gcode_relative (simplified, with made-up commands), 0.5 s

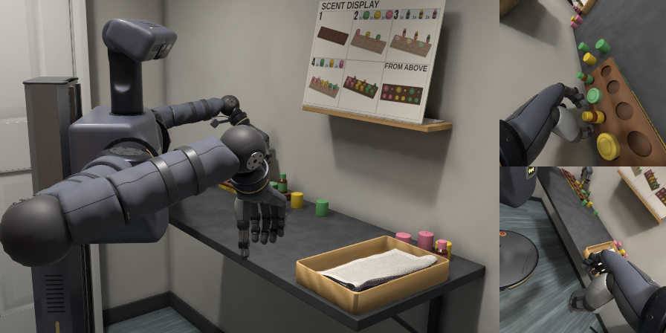R 304 -323 973, 0 0 -100, 39 92 0, 62, tips 15 9 125, 21 85 125, 4 85 126, -13 86 122, -27 88 109. L 406 615 897, 18 17 -97, -69 72 0, 42, tips 15 -18 124, 24 -75 125, 7 -76 125, -10 -41 66, -22 -39 59. Base. Camera 217 -1249 1342, 8 97 -24, 100 -8 1

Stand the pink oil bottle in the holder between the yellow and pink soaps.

T1 G91 G1 X0.0 Y0.0 Z0.0 A0.0 B0.0 C0.0 S62.3
T2 G91 G1 X-5.3 Y-3.9 Z16.0 A0.0 B0.0 C0.0 S43.8
